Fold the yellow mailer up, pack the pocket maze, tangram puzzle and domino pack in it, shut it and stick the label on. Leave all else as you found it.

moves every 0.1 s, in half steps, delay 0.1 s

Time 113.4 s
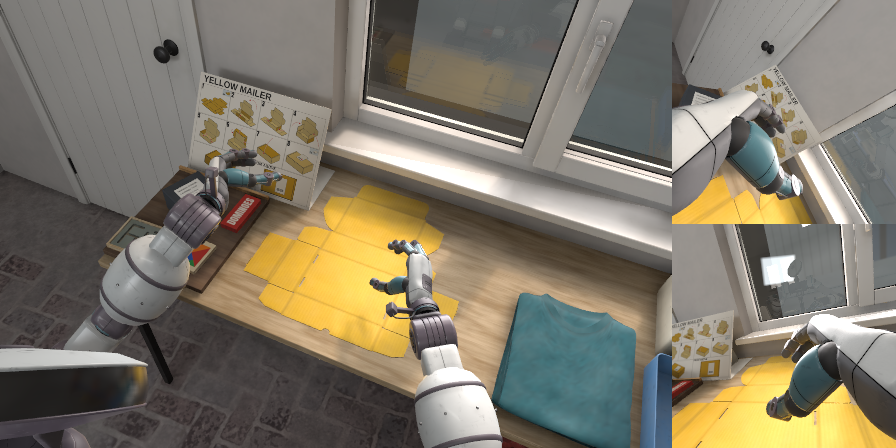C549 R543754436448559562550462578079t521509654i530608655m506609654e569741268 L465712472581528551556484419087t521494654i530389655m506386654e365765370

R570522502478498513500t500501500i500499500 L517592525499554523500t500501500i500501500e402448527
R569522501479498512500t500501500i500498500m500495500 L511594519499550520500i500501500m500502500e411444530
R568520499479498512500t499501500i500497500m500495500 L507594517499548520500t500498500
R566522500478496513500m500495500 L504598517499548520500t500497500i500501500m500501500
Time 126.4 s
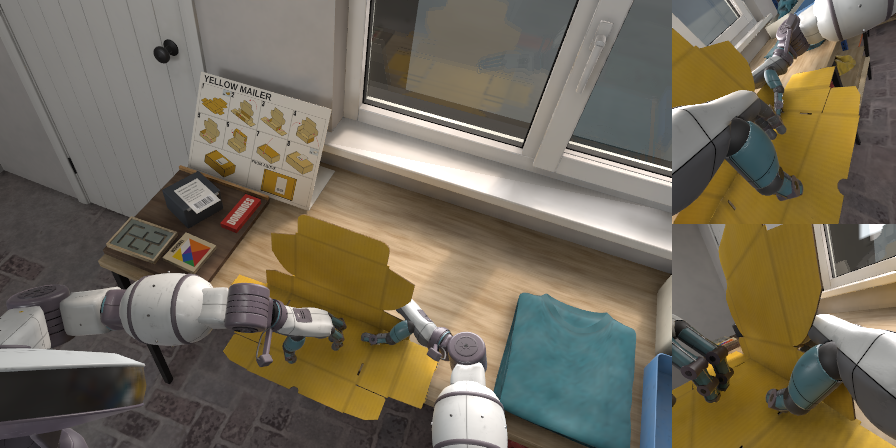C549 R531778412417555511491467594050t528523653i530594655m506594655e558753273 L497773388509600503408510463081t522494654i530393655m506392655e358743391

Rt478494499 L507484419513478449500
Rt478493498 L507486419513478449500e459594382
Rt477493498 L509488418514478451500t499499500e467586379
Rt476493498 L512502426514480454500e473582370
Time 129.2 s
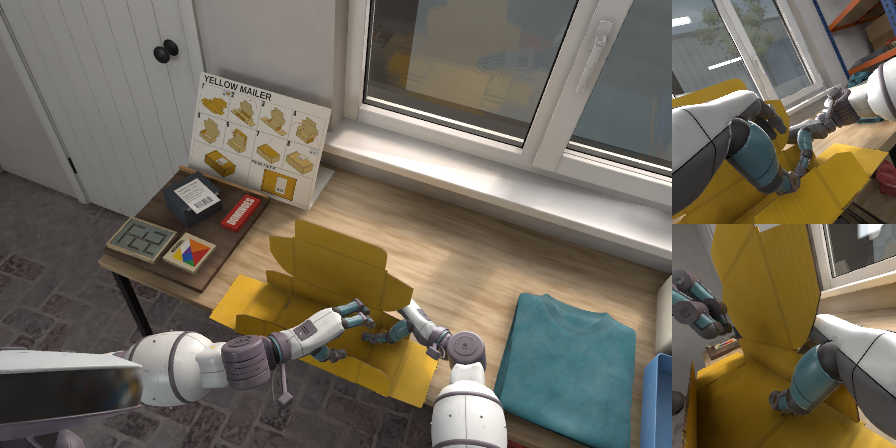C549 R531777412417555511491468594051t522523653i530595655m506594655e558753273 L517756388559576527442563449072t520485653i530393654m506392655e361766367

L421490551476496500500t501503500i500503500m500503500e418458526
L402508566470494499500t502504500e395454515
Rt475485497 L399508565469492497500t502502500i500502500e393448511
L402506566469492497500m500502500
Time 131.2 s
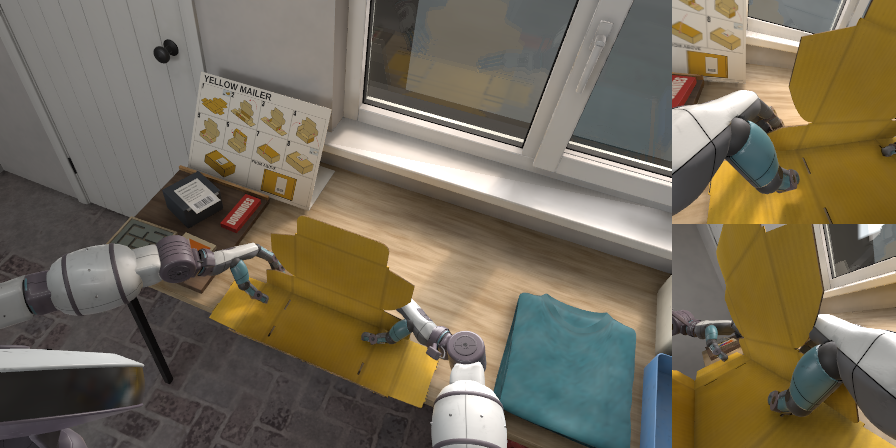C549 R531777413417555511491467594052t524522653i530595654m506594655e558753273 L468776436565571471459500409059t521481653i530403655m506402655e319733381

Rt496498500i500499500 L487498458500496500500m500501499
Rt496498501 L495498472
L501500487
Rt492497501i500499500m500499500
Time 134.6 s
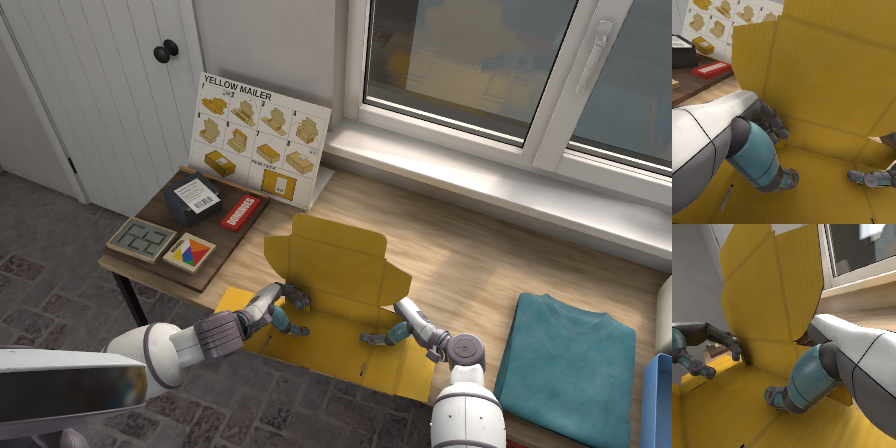C549 R531779412417555511491467594047t531525653i530594655m506591655e557754273 L488774412570571507510500401055t521480653i530405654m506404654e348772354

hold
L494502502500502500500
L464500498500512500500e444474510
L433500495500522500500e396448519
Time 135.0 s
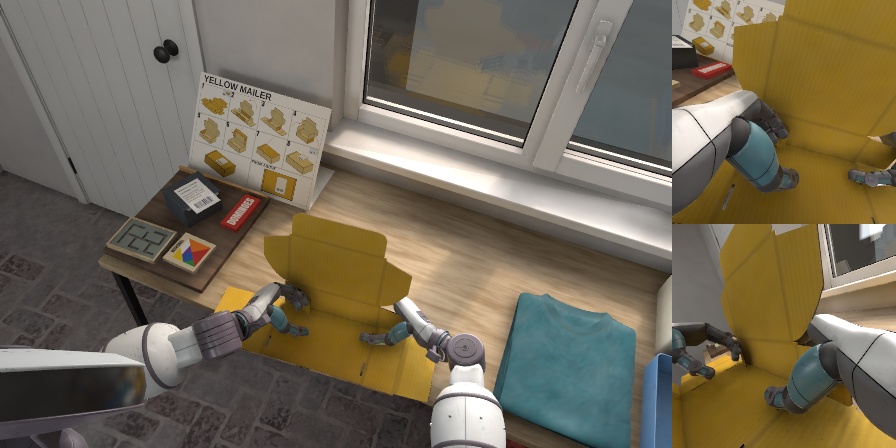C549 R531779412417555511491467594047t531525653i530594655m506591655e557754273 L487774412571571506509500400056t521480653i529404654m506404654e347772354

L413500495498528501500i501499501
L411502499498528501500
L408506508498528501500
L402516517498528501500i500501499e372390516
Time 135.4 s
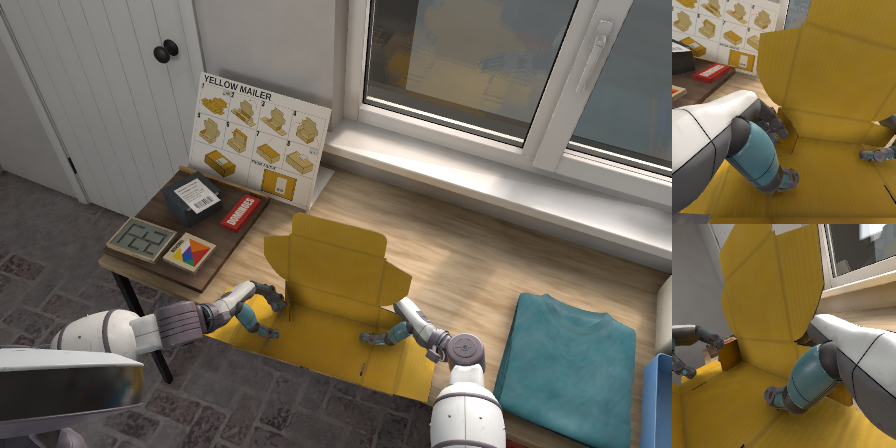C549 R531779412417555511491467594047t531526653i530594655m506591655e557754273 L471773410570571494491500400057t521480653i530403655m506404654e325759358

L400520524499528498500e379376519
L400520521499526498500
L406516505497522500500
L417512480498518501500
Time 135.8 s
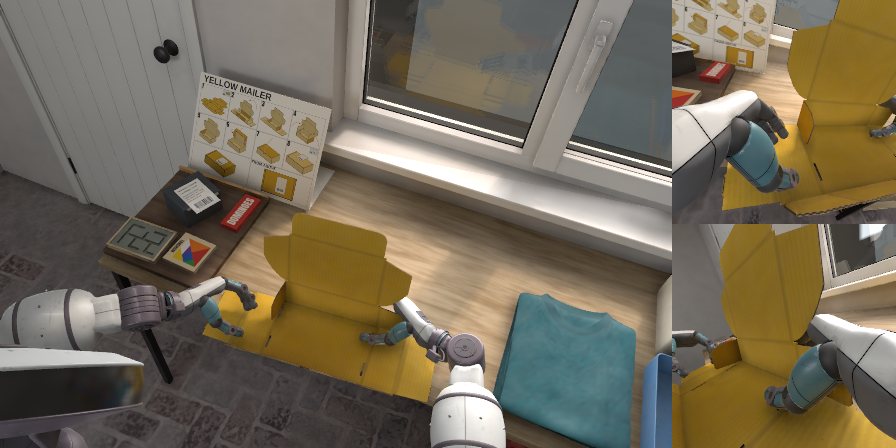C549 R531779412417555511491467594047t531525653i530594655m506591655e557754273 L451776413568571481473501404056t521480653i530404654m506404654e301737361

L443510447
L479508424500504500500
L532506431
L566506459e543568499
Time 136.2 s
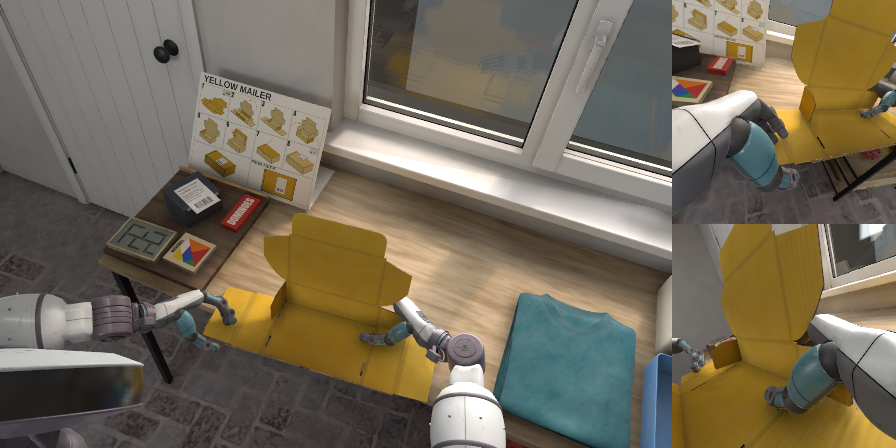C549 R531779412417555511491467594046t531526653i530594655m506591655e557754273 L442778402567571477467501406056t521480653i530404654m506404654e289724357

L567500497e551554521
L546494527
L533490540m500498501
L530488540
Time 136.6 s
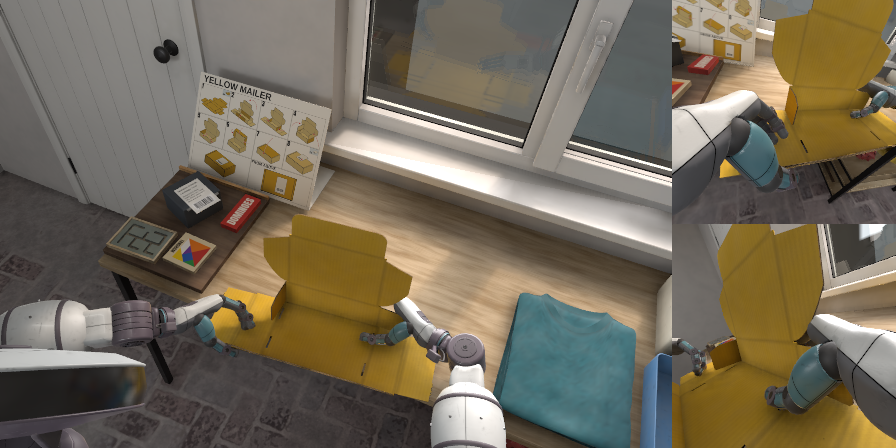C549 R531779412417555511491467594046t531526653i530594655m506591655e557754273 L454777402567571477467500406056t521480653i530404654m506404654e297735358

L535488536
L536488531
L525492519500500500500
hold
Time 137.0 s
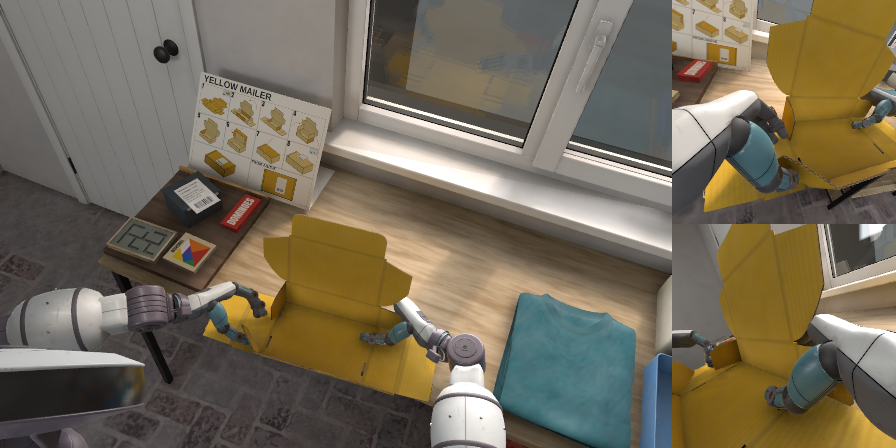C549 R531779412417555511491467594046t531526653i530594655m506591655e557754273 L460775408567571476466500406057t521481653i530404654m506403655e304738364

Lt501498500
hold
hold
L501504502
L500512503t502498500
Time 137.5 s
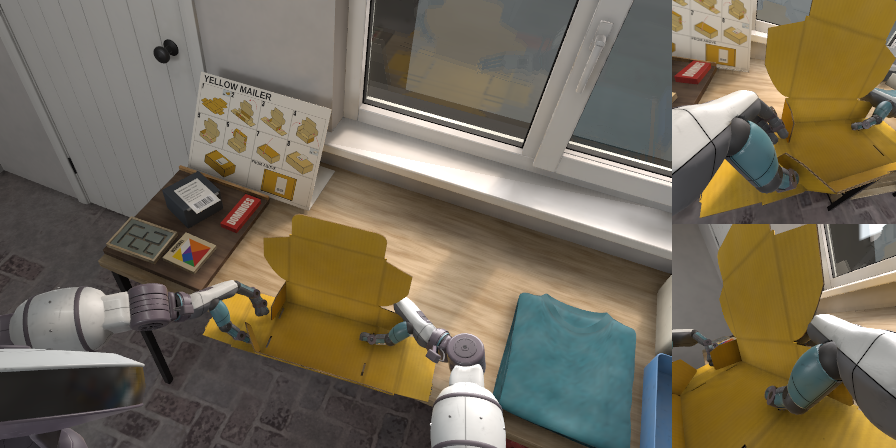C549 R531779412417555511491467594046t531526653i530594655m506591655e557754273 L461775408567571476466500406057t521481653i530404654m506403655e306738364

L498522501
L498526501t501498500
L500526503t501498500
L502518513500504500500
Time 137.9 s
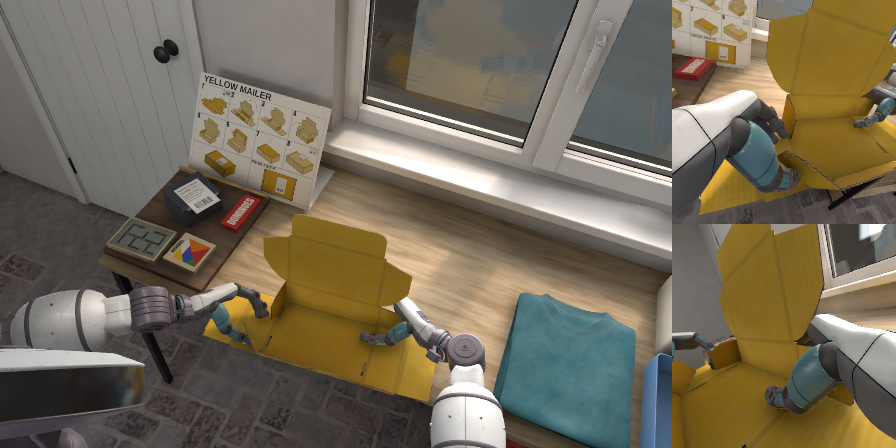C549 R531779412417555511491467594046t531526653i530594655m506591655e557754273 L460778408567571476466500406056t522480653i530404654m506403655e306739363

L506514523498510501500m499500501
L507514531497512502500m498498501
L507512534497512502500m498494502
L507512534497510502500t500498499m498490503e512470538
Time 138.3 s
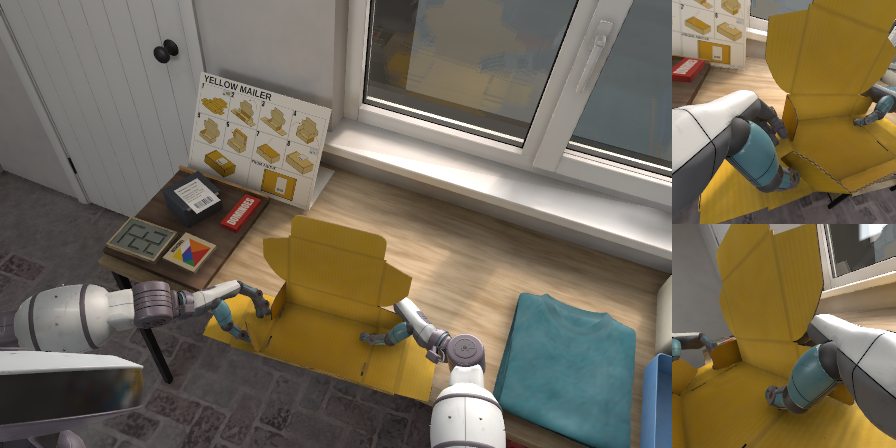C549 R531779412417555512491466594045t530527652i530594655m506591655e557754273 L461779411566570473461501408052t522480653i530404654m507412652e307737367

L506512533498510501500m498488504
L504512524m497486504
L501508512t500498500m497485504
L502492503m497483505
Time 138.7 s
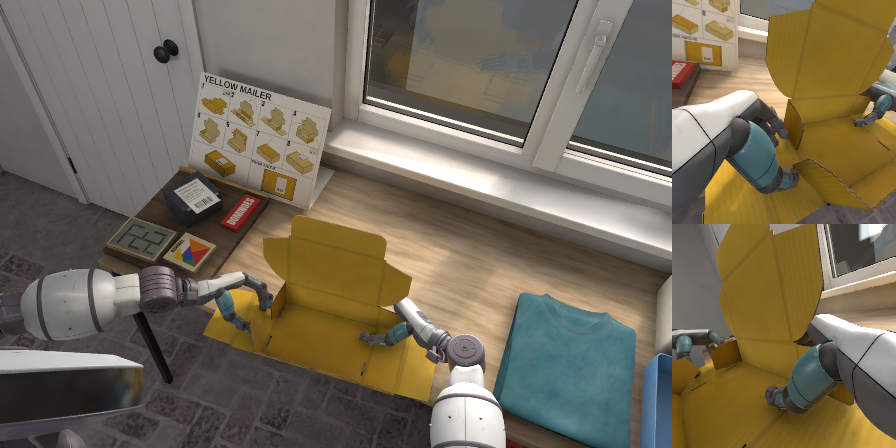C549 R531779412417555512491466594046t531527652i530594655m506591655e557754273 L462779417564570469455501411052t522480653i530404654m507411652e308731373

L503476500m497483504
L504478499m498489502
Lt500500501m501504499
Lm502509498
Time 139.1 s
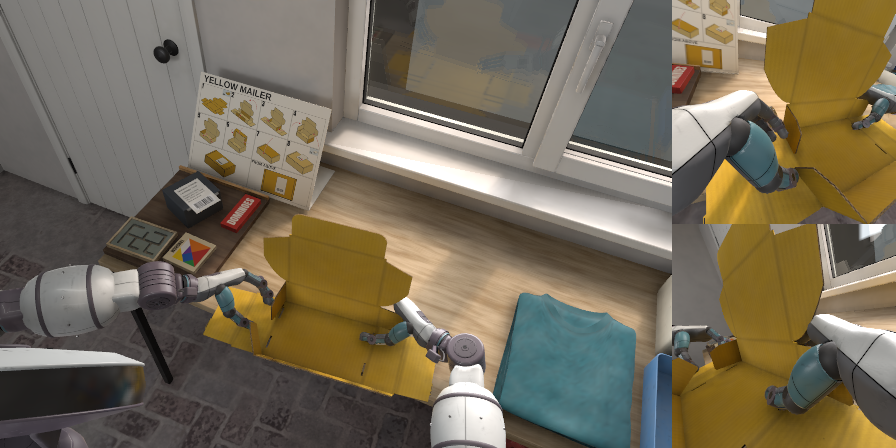C549 R531779412417555511491467594046t531526652i530594655m506591655e557754273 L463775417564571469455501410060t521479653i530404654m503394657e308731374

Lm502509498
L505500497m501505499
L523492470500490500500t500501500
L545484442500480500500
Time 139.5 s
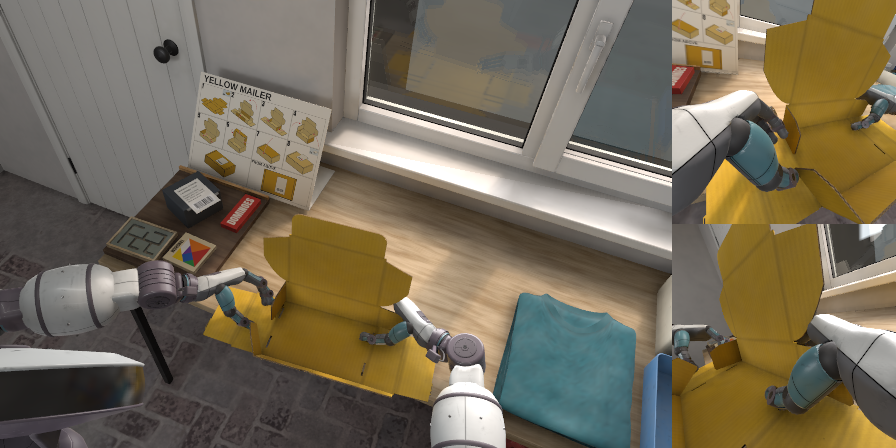C549 R531779412417555511491467594046t531526652i530594655m506591655e557754273 L463775416564571469455500410055t521479654i530404654m505403655e308731374

L567486436500488500500t501501500
L583492447500506500500e566550510
L582510450500524500500e563518534
L569522449500532500500t502501500
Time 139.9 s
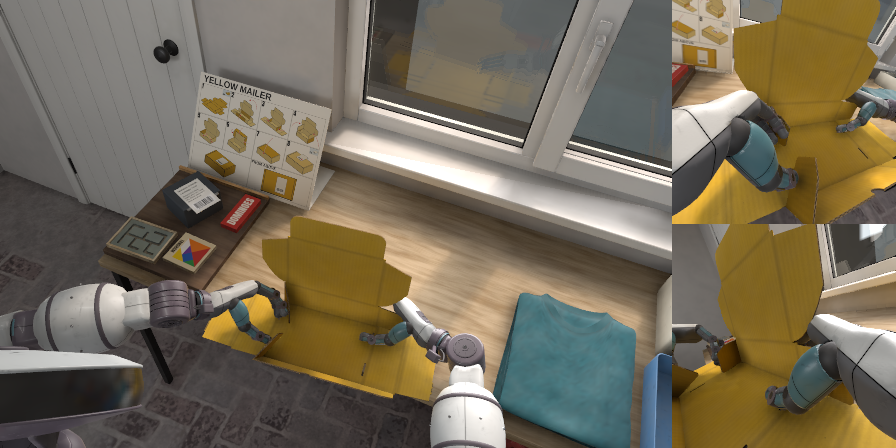C549 R531779412417555511491466594046t530526652i530594655m506591655e557754273 L474772405565571472460500408056t520480654i530404654m505404655e317743371

L540518463500524500500
L510506490500508500500t501501499
L472498527499490498500
L447494557498480497500
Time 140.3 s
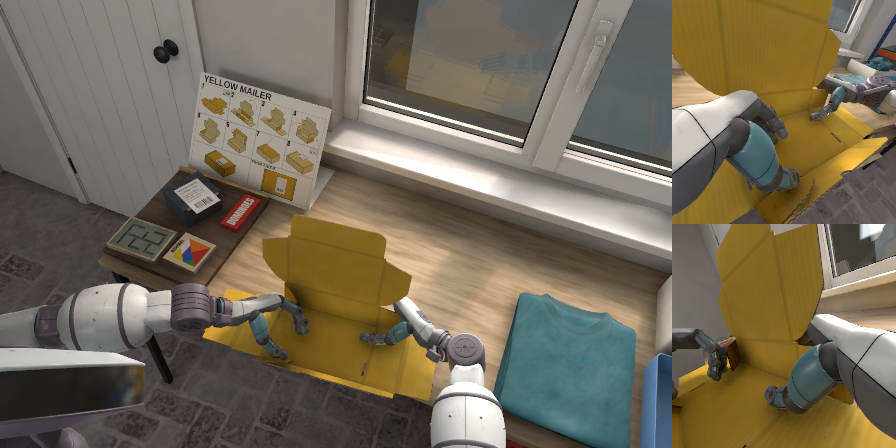C549 R531779412417555511491467594046t531526652i530594655m506591655e557754273 L483775398560571463447500415056t522480653i530404654m505404655e324743376

L433490571497474495500t500501500
L429490569497474492500t500503500i500498500m500498500e444480473
L413492546494476485500t499502500
L402494520493478476500
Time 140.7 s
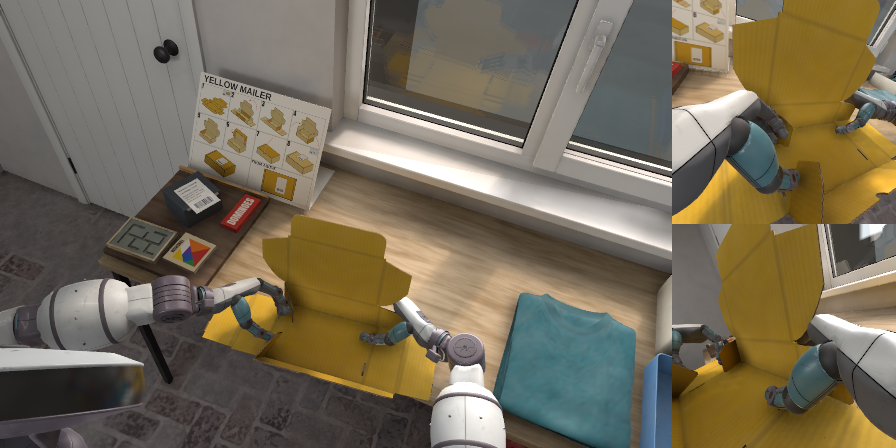C549 R531779412417555511491467594046t531526652i530594655m506591655e557754273 L471773410568568471461500408057t522481653i530404654m505404655e314740371

L411500491493480473500t499502501i500497501m500497500e413480421
L433504474496482473500m500498500e433492422
L449506465496484473500t500500501i500499500m500499500e449508416
L463508455497484475500t500502500i500499500m500498500e466536402
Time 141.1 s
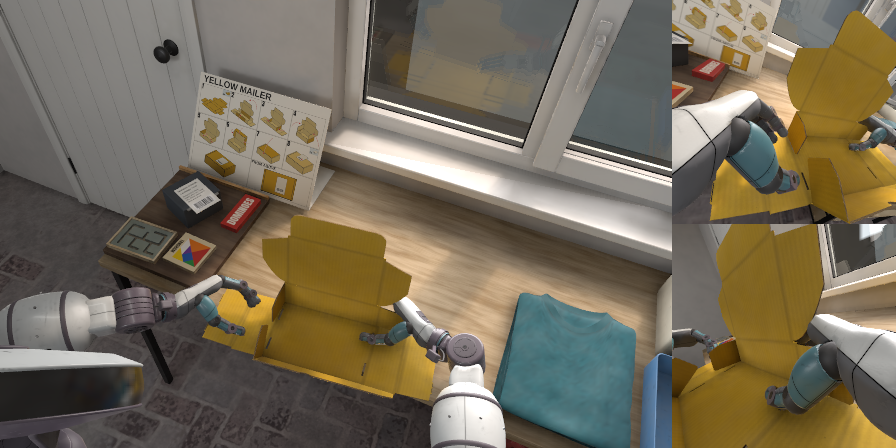C549 R531779412417555511491467594046t531526652i530594655m506591655e557754273 L454771411581555480475502403063t521484653i530400655m505400655e297736357

L480510443500484476500e485562384
L491510435502486474500i500498500e503578368
L493512431502486474500t500502500m500499500e513582352
L493512427502484472500t500502500i500498500m500498500e526586328
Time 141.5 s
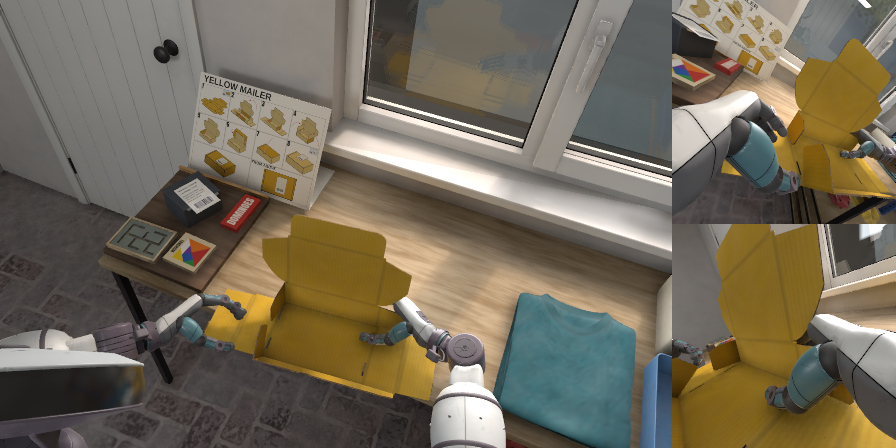C549 R531779412417555511491467594046t531526652i530594655m506591655e557754273 L449772401591540488485505401066t521485653i530399655m505399655e293745335

L494514421504482471500e543586304
L495516423502482472500t500502500i500498500m500498500e564578294
L499520432502482472500e582566299
L503522442502484472500e598554309
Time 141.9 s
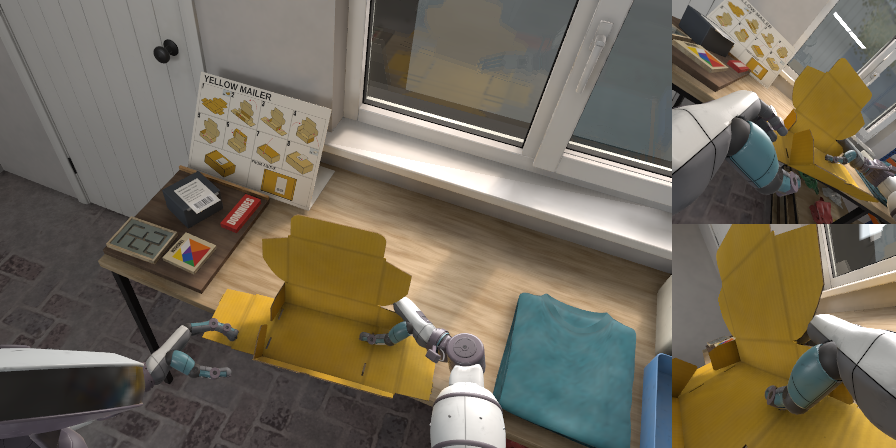C549 R531779412417555511491467594046t531526652i530594655m506591655e557754273 L447774386597523500498508400070t521487653i530397655m505397654e299761299

L505528448502486474500e612542322
L512552465502488472500e628540352
L521576485503488466500e644542392
L526574513502492472500e624542450
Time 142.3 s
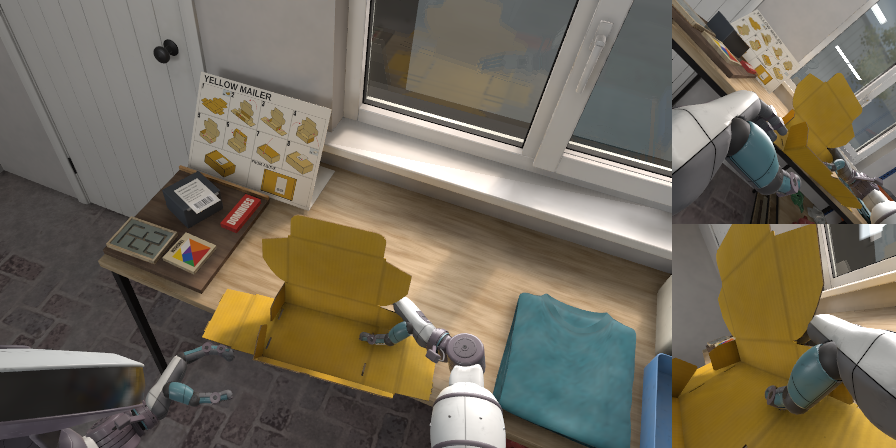C549 R531779412417555511491466594046t531526652i530594655m506591655e557754273 L446780376599504510510509401071t521488653i530396655m505396654e320770264

L525542539e570534510
L517512556e523526547
L510502559500500500500e503520557
L505500555
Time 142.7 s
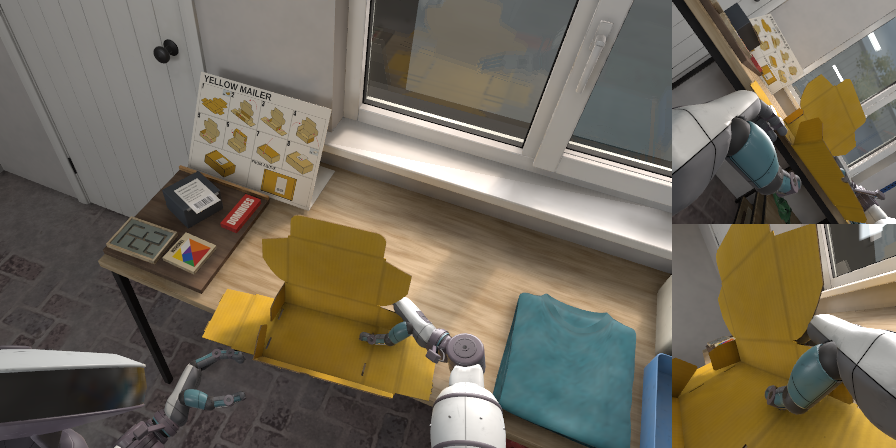C549 R531779412417555511491467594046t531526652i530594655m506591655e557754273 L451789382599491514515509402071t521488653i530397655m505396654e338778261

L506500554i500498500
L507500544i500497500
hold
L502500506
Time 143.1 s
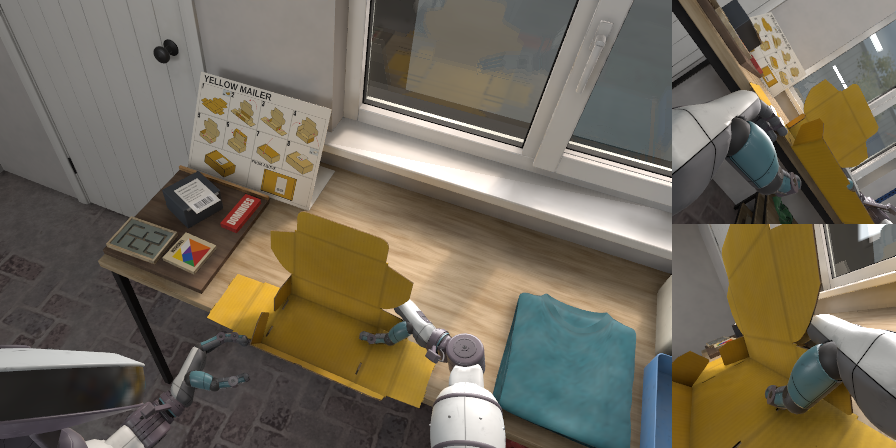C549 R531779412417555512491466594045t531527652i529595655m506591655e557754273 L451789393599491514515509402070t521488653i530398655m505396654e338781271

Li499497500
hold
Li500497499
L497512500
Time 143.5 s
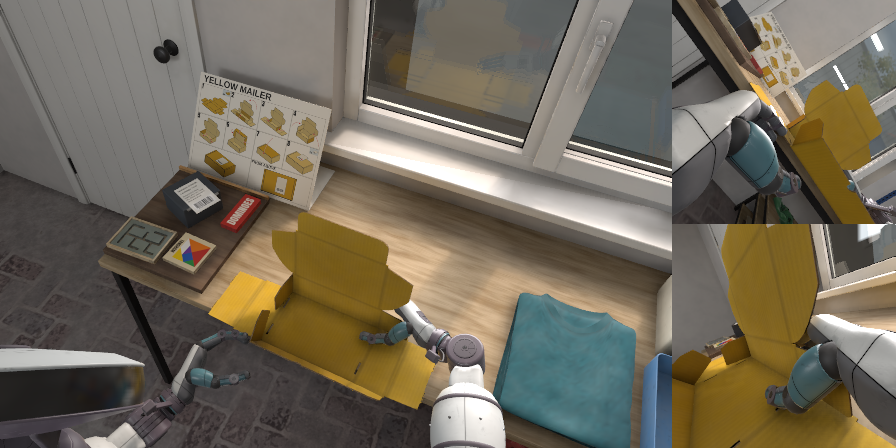C549 R531779412417555512491466594045t531527652i529595655m506591655e557754273 L452789393599491514515509402071t521488653i529396655m505396654e338781272

L493526497
L488534504
L484532511500498500500i500501501
L491516526i500502501
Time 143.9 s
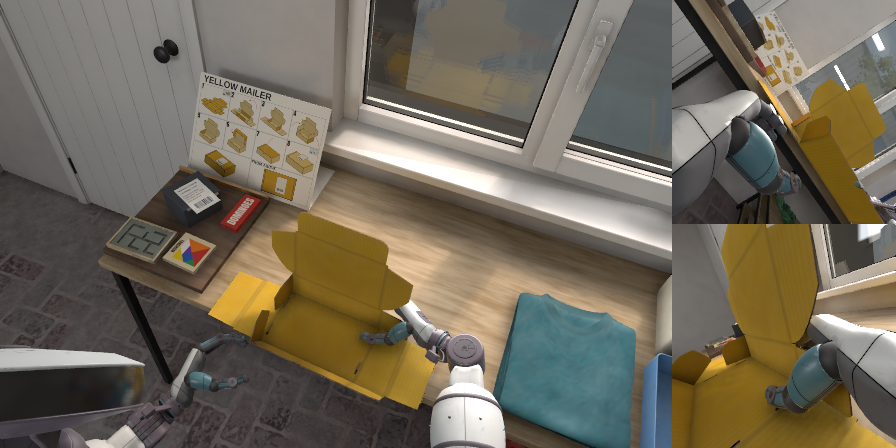C549 R531779412417555512491466594045t531527652i529595655m506591655e557754273 L450793393599491515515509402073t521488653i530394654m505396654e338781272

L507496534
L512470531501502504500
L509452516502502506500
L507442507508504514500
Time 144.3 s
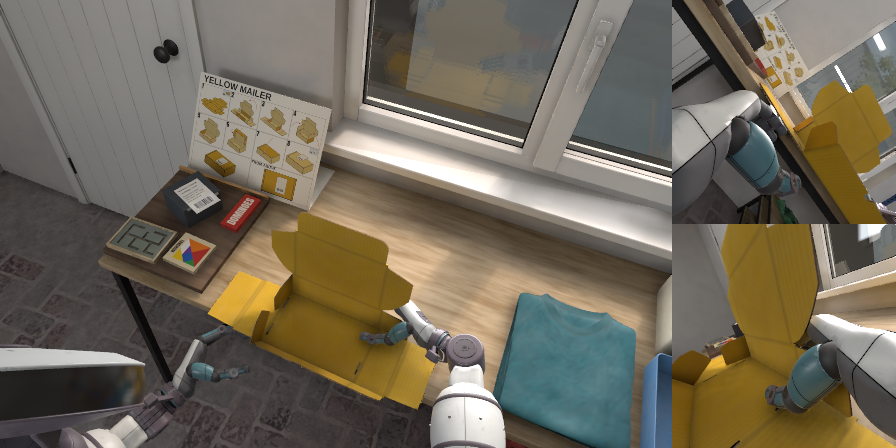C549 R531779412417555512491466594045t531527652i529595655m506591655e557754273 L450791399599492514515510402071t521488653i530396655m505397654e338782277

L516436509514506524500
L523442516520508532500m501495501
L533446523524506534500m501492501
L536452524526504538500m501498500
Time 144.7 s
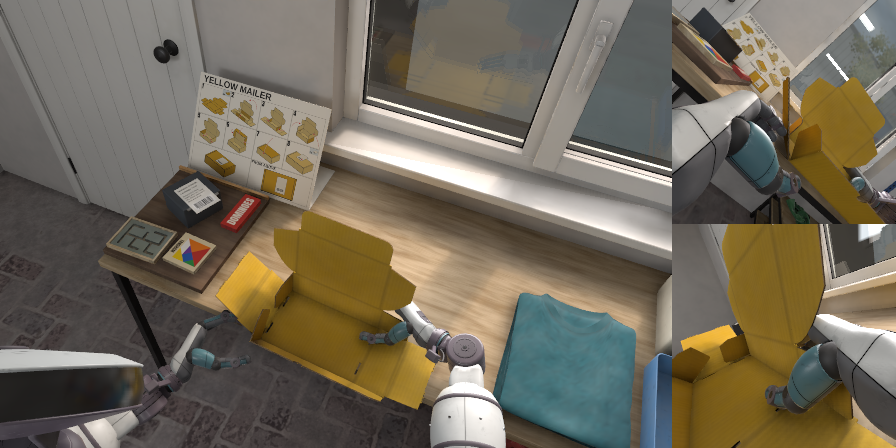C549 R531779412417555512491466594045t531527652i529595655m506591655e557754273 L454780401599508511509521403071t521488653i529397655m506396655e328779286

L535452522525502539500i502498500
L525454519526500538500m500501500e451470605
L518456515526498538500e456466597
L515456507530498535500e465468583
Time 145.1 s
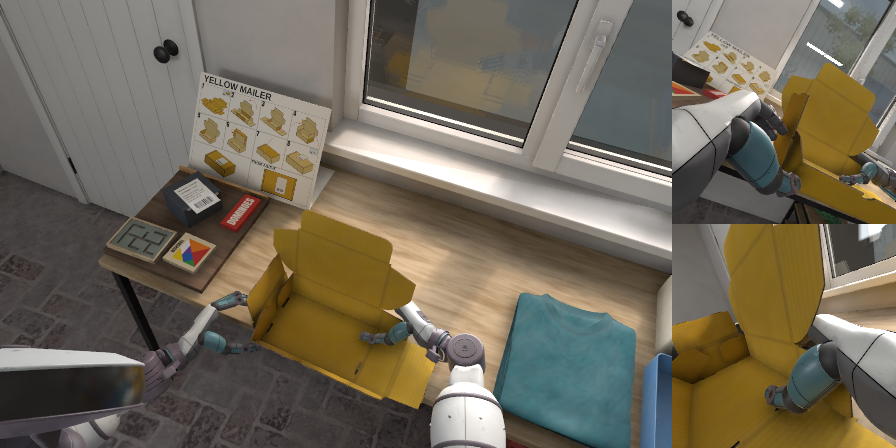C549 R531779412417555512491466594046t532527652i529595655m506591655e557754273 L460772405594532514500539408073t521488653i530396655m506395655e319775307

L517456500533498533500e474470574
L527462496532504531500t501499500i500501500e478466584
L538468495528514529500e481456606
L549484497517520527500e486444630
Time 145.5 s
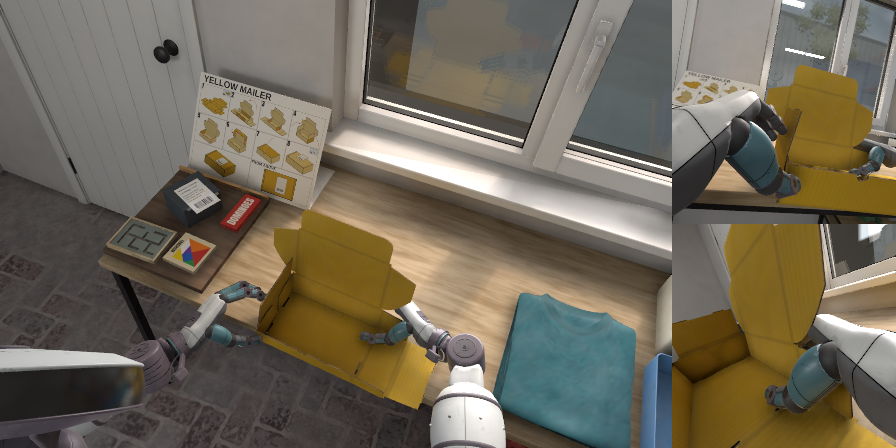C549 R531779412417555512491466594046t531527652i529595655m506591655e557754273 L464764405584549522489557419074t520490653i530395655m506395655e314768323

L555500498503522529500i500501500e498436643
L553510502491518533500e511438638
L544516503479512537500e523440630
L533520506473506538500e532440622
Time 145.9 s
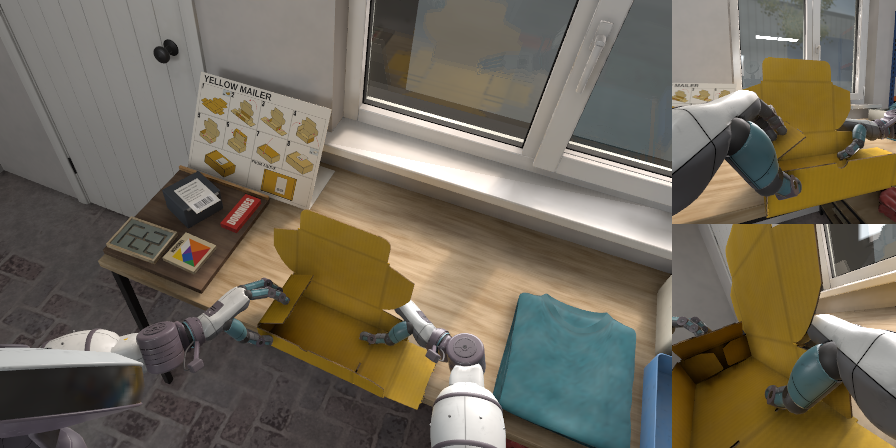C549 R531779412417555512491467594046t531527652i529595655m506591655e557754273 L474764404575565513467554423077t520492653i530396655m506395655e314757349

L524522510470502538500e538440610
L515522511470502538500
L509524513471502539500
L506526513475502542500
